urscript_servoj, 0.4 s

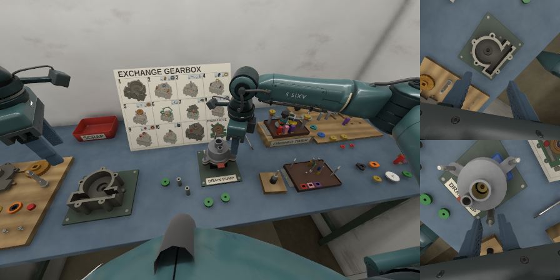R joints 87 38 -89 103 -92 90 -2, 450 -144 972, -2 0 -100, 91 -41 -2, 26. L joints 106 65 -91 114 -78 99 -15, 399 288 1087, 1 -1 -100, -91 -42 -1, 58. Torso joints 423. Base. Head -9 45. Camera 110 -12 1353, 70 -11 -70, -15 -99 0
servoj([1.5122, 0.6684, -1.5510, 1.7912, -1.6030, 1.5720, -0.0290]) # right
rq_move(195) # right
servoj([1.8534, 1.1372, -1.5836, 1.9899, -1.3640, 1.7346, -0.2659]) # left
rq_move(121) # left
set_torso([0.423])
set_base([0.000, 0.000, 0.0000])
set_head([-0.1489, 0.7797])

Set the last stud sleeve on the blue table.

servoj([1.4847, 0.6704, -1.5668, 1.7941, -1.6392, 1.5409, -0.0179]) # right
